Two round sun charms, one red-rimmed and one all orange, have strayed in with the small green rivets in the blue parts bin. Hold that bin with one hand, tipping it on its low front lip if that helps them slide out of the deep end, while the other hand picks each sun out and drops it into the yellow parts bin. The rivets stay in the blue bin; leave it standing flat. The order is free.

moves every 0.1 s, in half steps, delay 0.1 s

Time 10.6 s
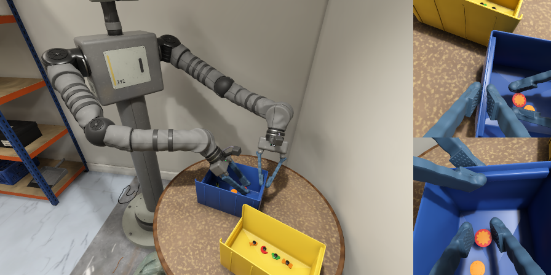C534 R532645385565574481471500404024e407588396 L547639379477582447408500540002e519585486

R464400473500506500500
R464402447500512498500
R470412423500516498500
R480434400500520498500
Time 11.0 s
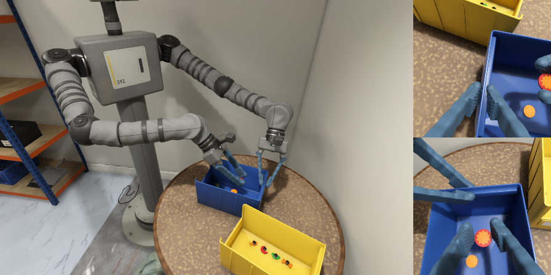C534 R527629378564573476466500406024e401581389 L547639379477582447408500540002e519585486

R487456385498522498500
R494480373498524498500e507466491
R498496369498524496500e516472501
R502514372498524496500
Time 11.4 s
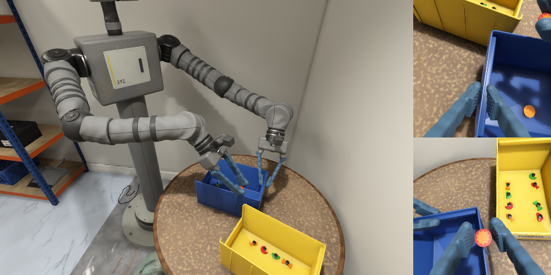C534 R525624358561572468454500411024e402575387 L547639379477582447408500540002e519585486

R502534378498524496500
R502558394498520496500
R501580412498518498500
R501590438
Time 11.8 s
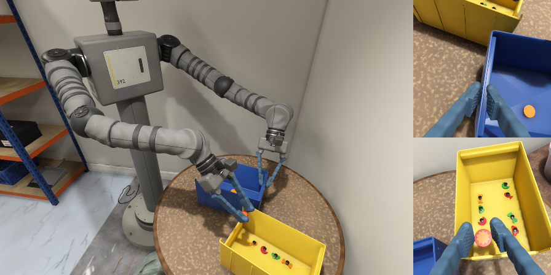C534 R525632339558571461444501417024e409576392 L547639379477582447408500540002e519585486

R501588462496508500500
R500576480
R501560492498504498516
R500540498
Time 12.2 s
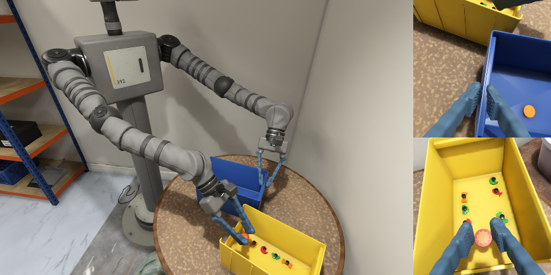C534 R525645334557571458441500419024e417580401 L547639379477582447408500540002e519585486

hold
R502506500498500500500
hold
hold
